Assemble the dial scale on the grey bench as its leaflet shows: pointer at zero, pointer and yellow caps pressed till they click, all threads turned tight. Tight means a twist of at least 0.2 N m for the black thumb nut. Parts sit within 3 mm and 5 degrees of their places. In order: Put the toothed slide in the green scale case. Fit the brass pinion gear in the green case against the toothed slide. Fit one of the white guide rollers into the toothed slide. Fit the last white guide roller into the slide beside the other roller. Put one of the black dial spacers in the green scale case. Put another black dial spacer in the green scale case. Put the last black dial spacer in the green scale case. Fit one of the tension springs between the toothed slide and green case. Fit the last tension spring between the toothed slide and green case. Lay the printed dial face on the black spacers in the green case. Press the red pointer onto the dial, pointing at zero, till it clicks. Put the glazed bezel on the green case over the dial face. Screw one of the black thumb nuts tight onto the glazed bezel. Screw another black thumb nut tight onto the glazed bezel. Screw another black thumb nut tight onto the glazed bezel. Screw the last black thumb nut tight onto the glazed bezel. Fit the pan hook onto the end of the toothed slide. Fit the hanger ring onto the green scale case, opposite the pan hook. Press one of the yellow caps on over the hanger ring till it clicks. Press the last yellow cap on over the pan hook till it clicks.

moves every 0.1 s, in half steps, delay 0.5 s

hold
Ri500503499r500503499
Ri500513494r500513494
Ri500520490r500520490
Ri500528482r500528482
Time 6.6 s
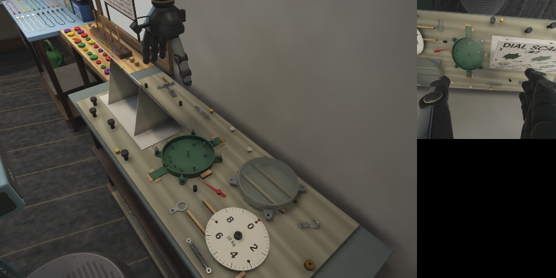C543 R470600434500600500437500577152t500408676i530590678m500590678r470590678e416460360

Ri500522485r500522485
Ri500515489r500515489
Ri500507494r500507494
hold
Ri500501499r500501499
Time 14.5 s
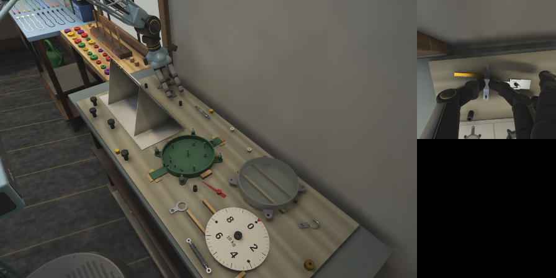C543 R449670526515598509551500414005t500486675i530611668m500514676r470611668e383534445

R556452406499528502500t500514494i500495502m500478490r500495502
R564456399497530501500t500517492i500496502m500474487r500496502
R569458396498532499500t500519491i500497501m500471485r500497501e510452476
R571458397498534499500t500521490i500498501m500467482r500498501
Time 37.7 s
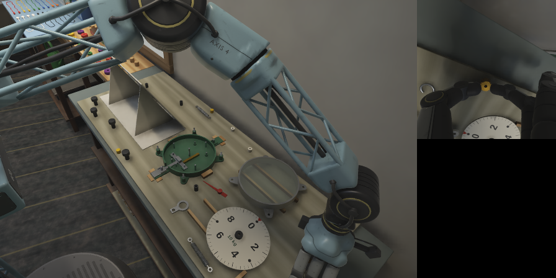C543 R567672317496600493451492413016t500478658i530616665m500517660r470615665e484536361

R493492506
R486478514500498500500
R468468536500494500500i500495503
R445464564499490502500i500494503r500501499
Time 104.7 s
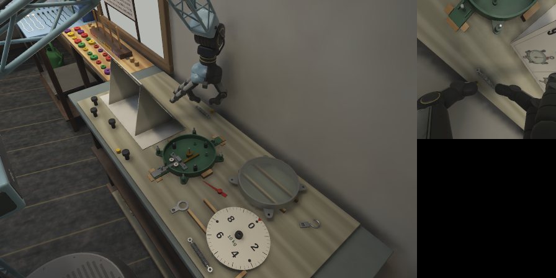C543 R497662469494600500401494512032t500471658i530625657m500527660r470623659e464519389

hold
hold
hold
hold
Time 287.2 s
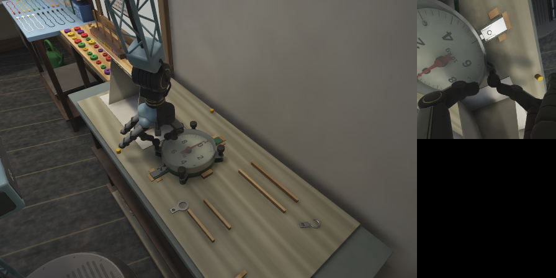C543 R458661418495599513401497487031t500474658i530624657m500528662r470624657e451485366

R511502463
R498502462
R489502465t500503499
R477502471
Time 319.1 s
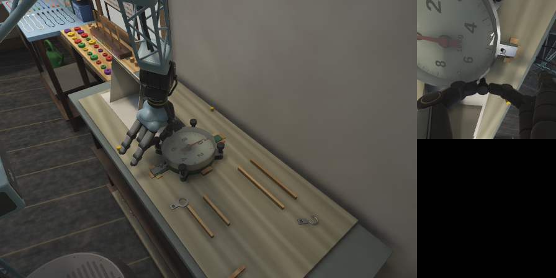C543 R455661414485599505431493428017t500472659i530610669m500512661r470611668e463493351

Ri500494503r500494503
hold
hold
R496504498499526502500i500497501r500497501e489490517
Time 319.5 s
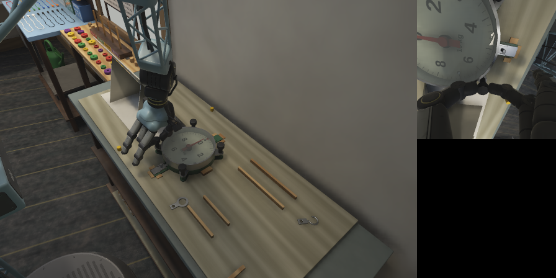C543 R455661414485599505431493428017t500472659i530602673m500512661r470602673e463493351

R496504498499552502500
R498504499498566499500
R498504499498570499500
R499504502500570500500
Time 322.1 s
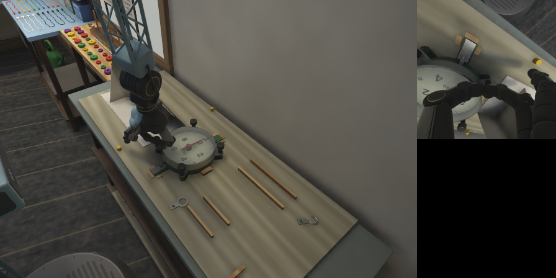C543 R454661413498599516409492541000t500484655i530597675m500502655r470597675e445482370

Rt500501501m500498500
Rt500502500i500503497
Rt500502500m500498499
hold
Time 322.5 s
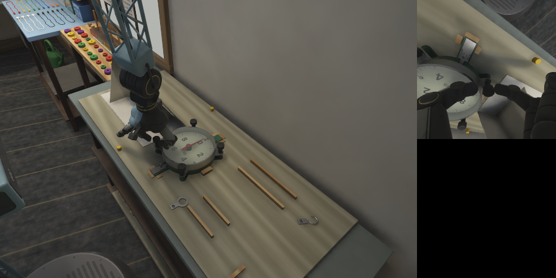C543 R455661413498599516409492541033t500471657i530624658m500527660r470621660e445482370

hold
R502502505500456500500m500499500
R505506509500410500500t500501500m500499500
R507506505500390500500
R506502502500392500500m500499500e564538434
R501500503500394500500
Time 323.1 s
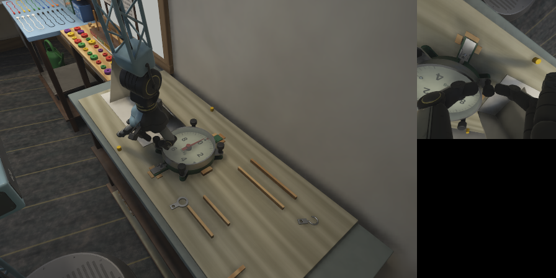C543 R455661413498599516409492541030t500472658i530622659m500526660r470624657e445482370

R502500501502402501500t500501500i500503497m500499500
R503502499502438501500t500500499m500495500
R498500499500476500500t500501500
Ri500503497m500495500
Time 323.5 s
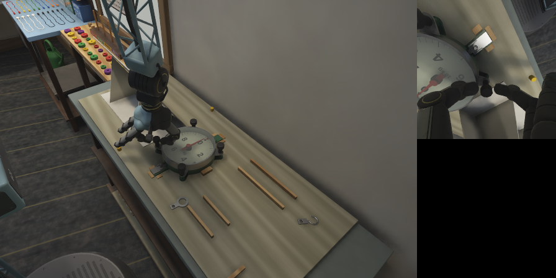C543 R455662414491599513401492491028t500473658i530622659m500525660r470624657e454486361

Rt500501500m500495500
Rm500495500
Rm500495500
R498502499m500495500
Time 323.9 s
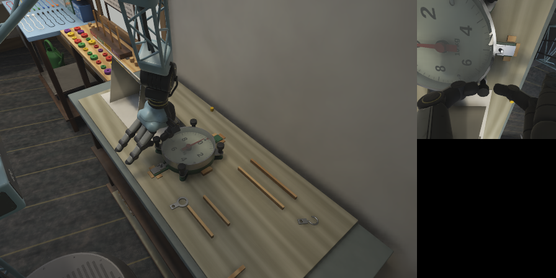C543 R456662414485599505428493431026t500472658i530622660m500522660r470624657e464494351

Rm500495500
Rm500495500
Rm500495500
Rt500509497i500502498m500492495r500497502
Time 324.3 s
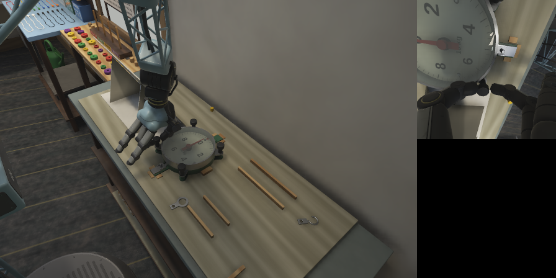C543 R456661414485599505428493431021t500472659i530621660m500516660r470624657e464493351

Rt500515493i500499501m500484489r500493506
Rt500520490i500495504m500477483r500493506
Ri500493505r500492506
Rt500520490i500492506m500474482r500492506
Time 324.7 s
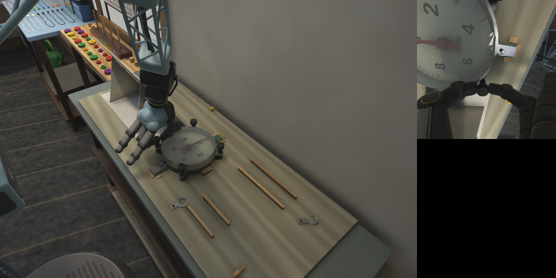C543 R455661414485599505428492431017t500471659i530621660m500512660r470624657e464494351

Ri500492506r500492506
Rt500520490i500492505r500492505
Ri500495503r500492505
Rr500492505
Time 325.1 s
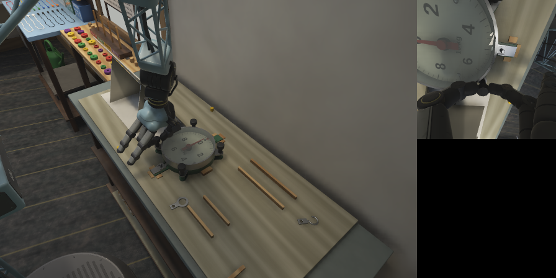C543 R456661414485599505428493431016t500472659i530616665m500512661r470617663e464493351

R496504498i500496502r500492505
Ri500495503r500492504
hold
Ri500495502r500496502
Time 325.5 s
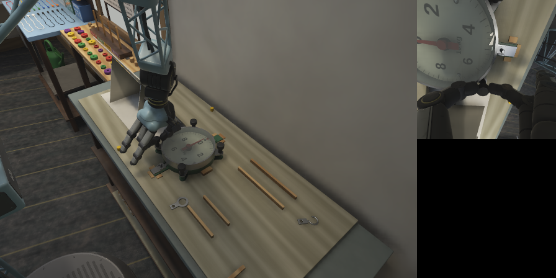C543 R456661414485599505428493431016t500473659i530606671m500512661r470607670e464493351

Ri500497501r500497501
hold
Ri500496502r500498501
hold
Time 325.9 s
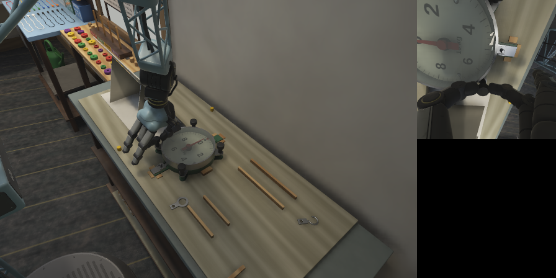C543 R456661414485599505428493431016t500473659i530602673m500512661r470598675e464493351

hold
R496502498t500510496i500499500m500486492
R496500498t500501500i500503499m500499500
Rt500499500m500501500
R498500499
R498500499t500499500m500502500
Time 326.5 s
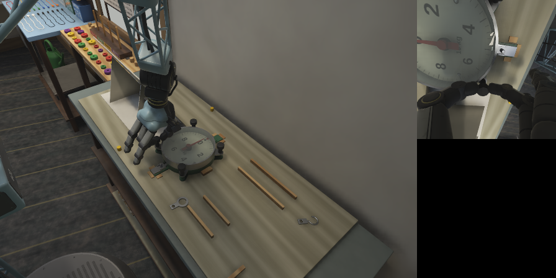C543 R456661414485599505428493431016t500473659i530597676m500512661r470595676e464493351

Rt500499500m500502500
Rt500495499i500501499m500506500r500502499
Rt500494499i500512493m500510500r500516491
Rt500496499i500515491m500510499r500520488
Rt500501499i500516490r500520487
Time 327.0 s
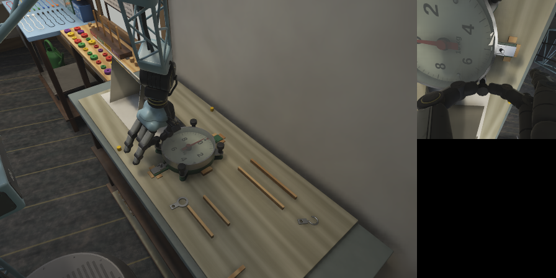C543 R455661414485599505428492431018t500471659i530599675m500513661r470595676e464493351

Rt500504499i500512491m500503499r500515489
Rt500505500i500509493r500510492
Rt500504500r500507494
Rt500504500i500505496r500504497
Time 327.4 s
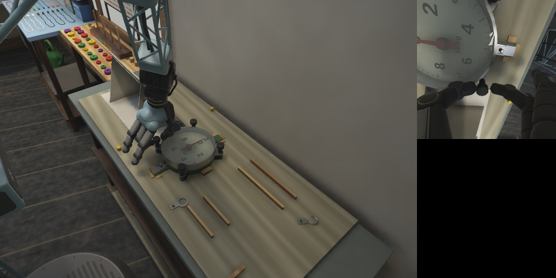C543 R455661414485599505428492431031t500467659i530608670m500521661r470607670e464493351

R500504500t500504500i500505496r500503498
R498506499500498500500t500501500m500497500
R498504499i500503497m500495500
Rt500499500
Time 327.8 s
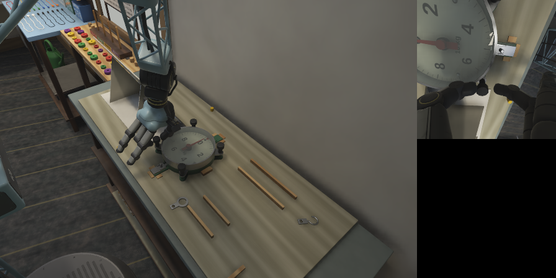C543 R455661414485599505428492431030t500470658i530620662m500524660r470622659e464493351

Rm500495500
Rm500495500
Rm500495500
Rm500495500
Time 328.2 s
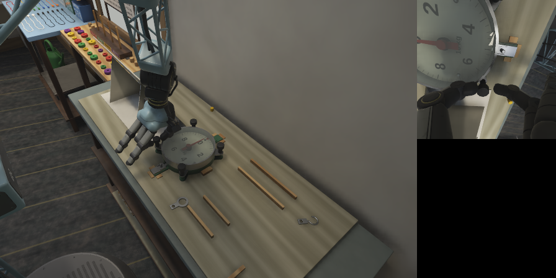C543 R456662414485599505428493431027t500471658i530624658m500522660r470625657e464494351

Rm500495500
Rm500495500
Rm500495500
Rm500495500
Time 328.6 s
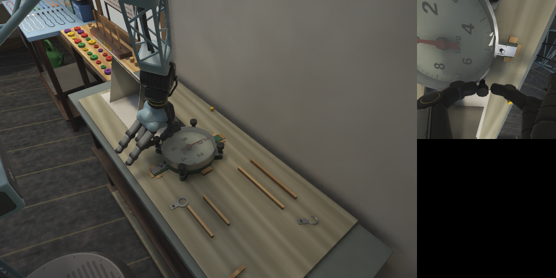C543 R455662414485599505428492431022t500470658i530625657m500516660r470625657e464494351

Rt500506499i500499501m500496498r500499501
Rt500512495i500494505m500488492r500496504
Rt500518492i500493506m500480485r500493506
Rt500519490i500493506m500476482r500492507
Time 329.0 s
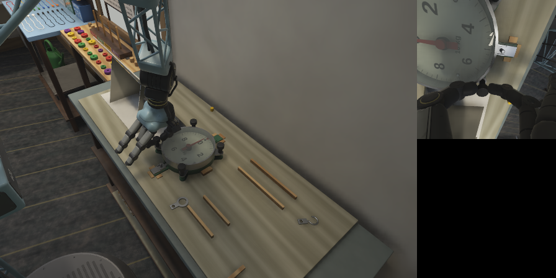C543 R455662414485599505429492430017t500470658i530625657m500511661r470625657e464494351

Rt500521490i500492506m500474481r500490508
Ri500492506r500493505
Rt500520490i500492506m500473481r500494504
Ri500492505r500496503
Ri500492505r500495503
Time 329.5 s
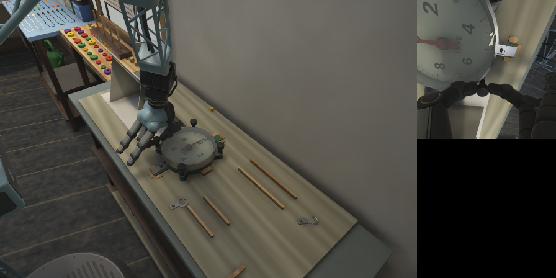C543 R455662414485599505428493431017t500472659i530619662m500512661r470617663e464494351

Ri500493504r500495503
R498504499i500492504r500498501
Rr500497502
Ri500494503r500496502
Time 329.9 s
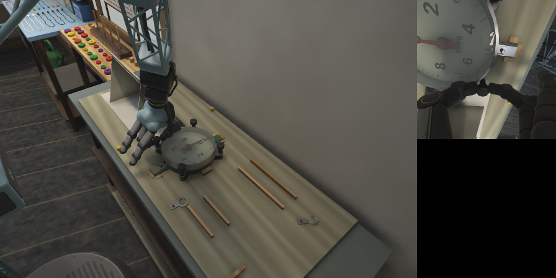C543 R455662414485599505428493431016t500472659i530610669m500512661r470610669e464494351

Ri500494502r500497502
hold
Ri500497501r500498501
Rr500499500
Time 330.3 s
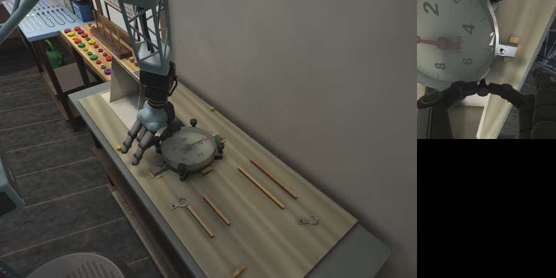C543 R455662414485599505428493431016t500472659i530600674m500512661r470606671e464494351

hold
Rt500511495m500484490
R498500499t500501499m500498499r500501500
R498498499t500499500m500501500
hold
Rt500499500m500502500
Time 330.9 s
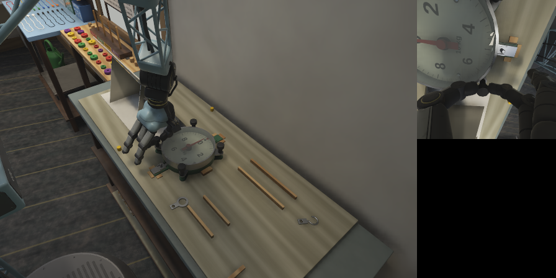C543 R455662414485599505428493431016t500472659i530594676m500512661r470601674e464494351

Rt500498500m500502500
Rt500495499i500502499m500505500r500501499
Rt500494500i500515492m500510500r500510493
Rt500498499i500520489m500510499r500516489
Rt500502499i500517490r500517487
Rt500504499i500514490r500513490
Rt500504500i500511491r500508493
Rt500504500i500509493r500505496
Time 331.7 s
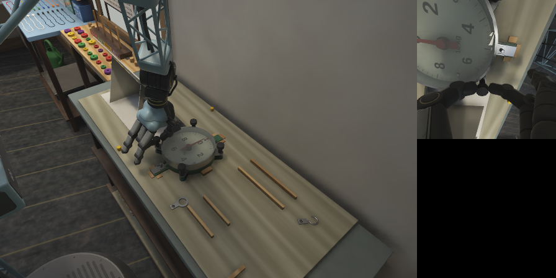C543 R455661414485599505429492430024t500468659i530595676m500515661r470603673e464494351

Rt500504500
R500504500500498500500i500503498
Rt500501500i500502499m500497500
R499504497m500495500
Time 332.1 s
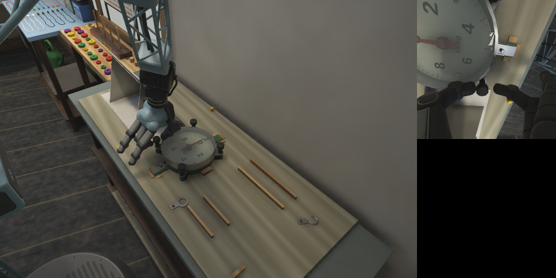C543 R455661414485599505429492430031t500469658i530616663m500524660r470621660e464494351

Rm500495500
Rm500495500
Rm500495500
Rm500495500
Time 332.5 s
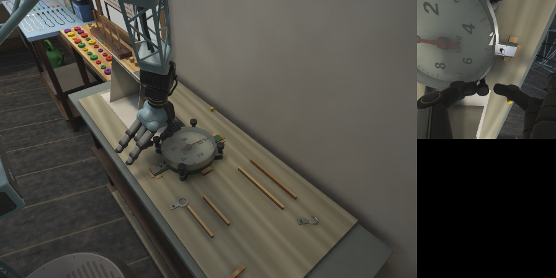C543 R455662414485599505429492430029t500471658i530624657m500524660r470624657e464494351

Rm500495500
Rm500495500
Rm500495500
Rm500495499
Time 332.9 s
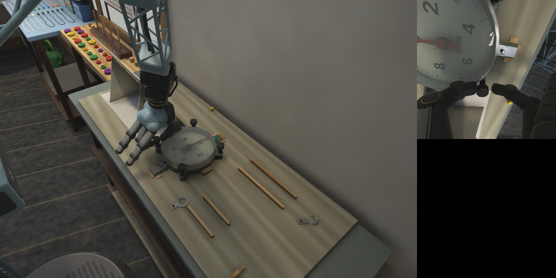C543 R455662414485599504429492430024t500471659i530625657m500518660r470624657e464494351

Rm500495499
Rt500509497i500498502m500492495r500498502
Rt500515494i500495505m500484489r500495505
Rt500520490i500492507m500476482r500493506
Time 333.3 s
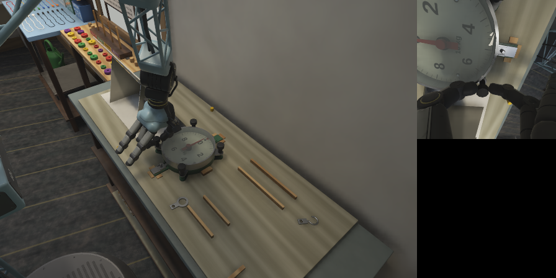C543 R455662414485599504429492430018t500471659i530625657m500513660r470624657e464494351

Ri500492507r500492507
Rt500521490i500492506m500474482r500492506
Ri500491506r500492506
Ri500493505r500493505
Ri500492505
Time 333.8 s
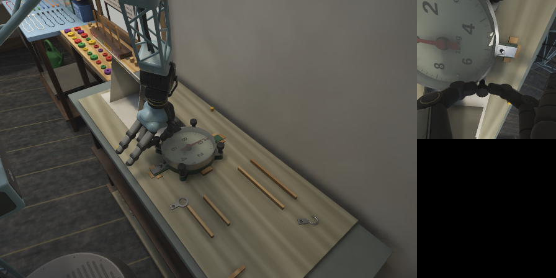C543 R455662414485599505429493430017t500471659i530622659m500511661r470621660e464494351

R498504499i500492505m500473481
hold
Ri500495503r500501499
hold
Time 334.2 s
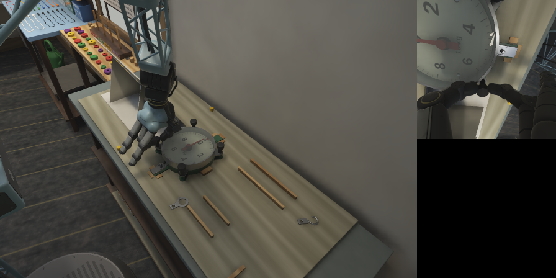C543 R456662414485599505429493430016t500472659i530611668m500512661r470609669e464494351

hold
hold
hold
R498502499t500512495m500484491r500503498
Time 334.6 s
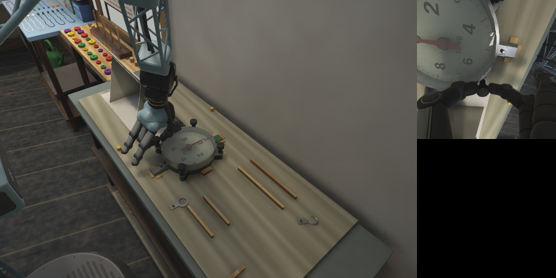C543 R456662414485599505429493430016t500472659i530603673m500512661r470606671e464494351

R498500499t500501499m500498499r500501500
Rt500499500m500501500
R498500499
Rt500499500m500502500
Rt500498500m500502500r500499501
Rt500496500i500503498m500505500r500502499
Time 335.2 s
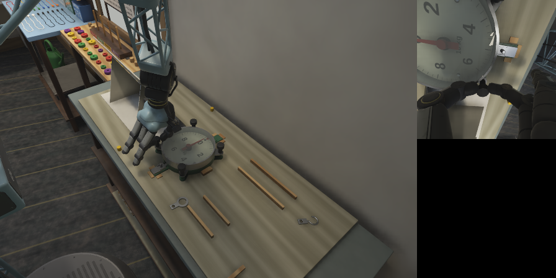C543 R456662414485599505429493430016t500472659i530601674m500512661r470602674e464494351

Rt500494500i500513492m500511499r500512492
Rt500497499i500518488r500515490
Rt500499499i500517488r500511492
Rt500501499i500511491r500506495
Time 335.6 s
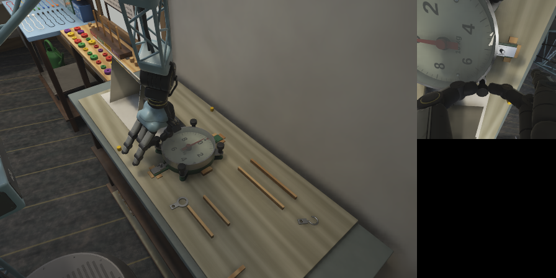C543 R455662414485599504429492430019t500471659i530601674m500513661r470603673e464494351

Rt500503500r500505496
Rt500503500i500504496r500506495
Rt500504500i500505496
Rr500505496
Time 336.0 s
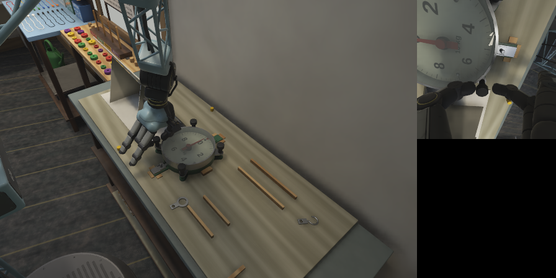C543 R455662414485599504429492430033t500467658i530617664m500523660r470614666e464494351

R500502500500498500500t500503500r500505496
R500504500t500501500m500497500r500507494
Rm500495500
R498502499m500495500
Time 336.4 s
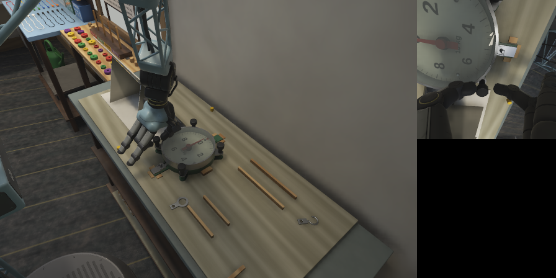C543 R455662414485599504429492430031t500469658i530621660m500524660r470617664e464494351

Rm500495500
Rm500495500
Rm500495500
Rm500495500
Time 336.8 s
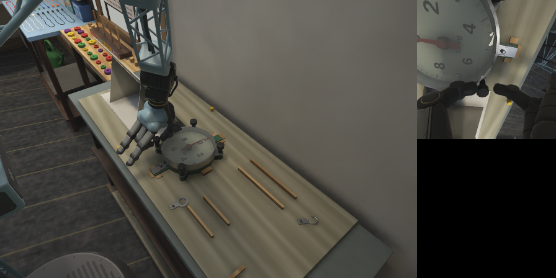C543 R455662414485599504430492429028t500471658i530625657m500522660r470623658e464494351

Rm500495500
Rm500495500
Rm500495500
Rt500504499i500499500m500498498
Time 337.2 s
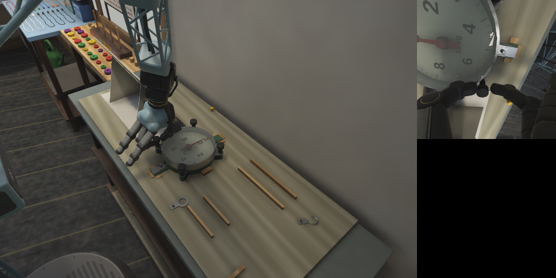C543 R455662414485599504430493429022t500470658i530625657m500516660r470625657e464494351

Rt500511497i500495504m500489493r500498502
Rt500516493i500493506m500481486r500494505
Rt500519491i500492506m500476482r500490508
Ri500492506m500475482
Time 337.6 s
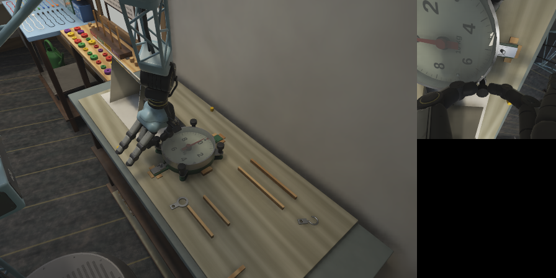C543 R455662414485599504430493429017t500470658i530625657m500511661r470625657e464494351

R498502499499498502500t500520491i500492506m500474482r500492506
Ri500492505r500492505
Ri500492505r500492505
Ri500492505m500473481r500492505
Ri500492505r500492505
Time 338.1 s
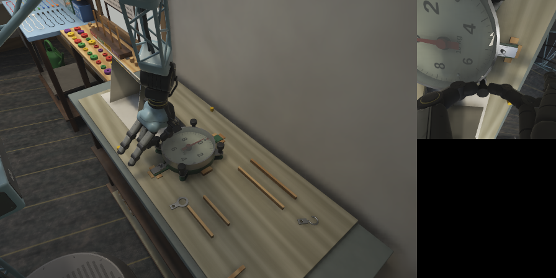C543 R456662414485599505430493429017t500472658i530616664m500512661r470616664e464494351

Ri500492504r500492505
R496504498i500491504r500493504
Ri500493504
hold
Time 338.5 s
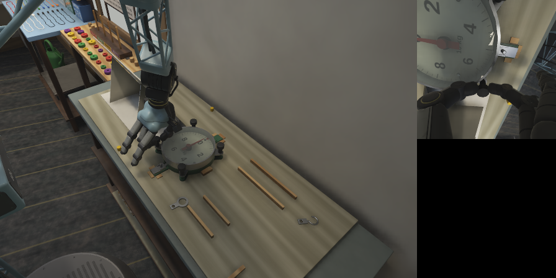C543 R456662414485599504430492429017t500472659i530607670m500512661r470607670e465494351

R496506498
hold
hold
R496502498t500512495m500483490
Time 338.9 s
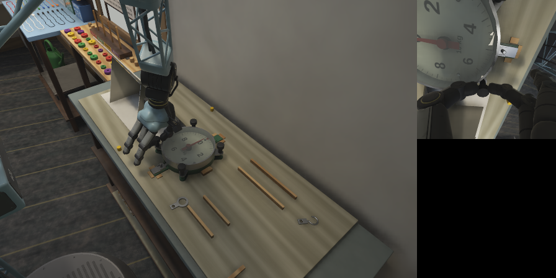C543 R456662414485599505430493429017t500472659i530598674m500512661r470600675e465494351

R496500498t500502499m500497498
Rt500499500m500501500
R498500499
R498500499t500499500m500502500
Rt500499500m500502500
Rt500495500m500505500
Rt500494499i500514493m500510499r500512493
Ri500520488m500510499r500516490
Rt500498499i500521487r500516490
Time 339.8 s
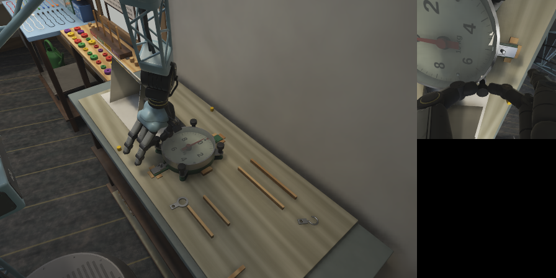C543 R455662414485599504430492429019t500471659i530595676m500513661r470598675e465495351

Rt500502500i500516488r500514490
Rt500503500i500511491r500512491
Rt500504501i500506495
Rt500504500r500505496
Rt500504500r500502498
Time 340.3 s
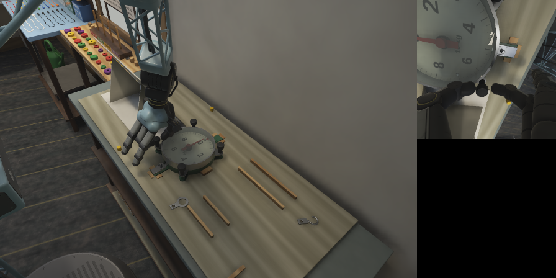C543 R455662414484599504430492429033t500466658i530609669m500522660r470610669e465495351

R500504500t500504500i500504497
R500506500500498500500t500501500m500497500
Rm500495500
Rm500495500
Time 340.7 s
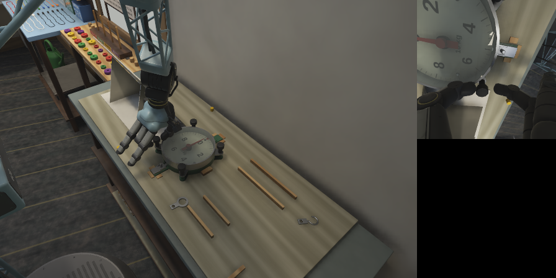C543 R455662414484599504430492429032t500468658i530620661m500524660r470623659e465495351

R498502499500500500500m500495500
Rm500495500
Rm500495500
Rm500495500
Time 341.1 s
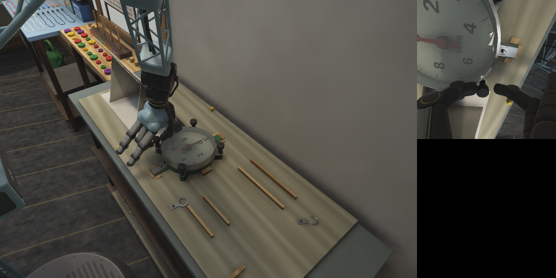C543 R456662414485599504431492428029t500471658i530624658m500523660r470624657e465495351

Rm500495500
Rm500495500
Rm500495500
Rt500503500m500499499
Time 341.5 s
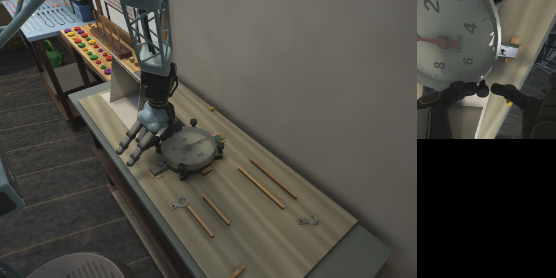C543 R455662414485599504431492428023t500471658i530625657m500517660r470625657e465495351

Rt500508498i500497502m500492495r500498502
Rt500514495i500493506m500484489r500493506
Rt500518492i500493506m500475483
Ri500492506m500475482r500493506
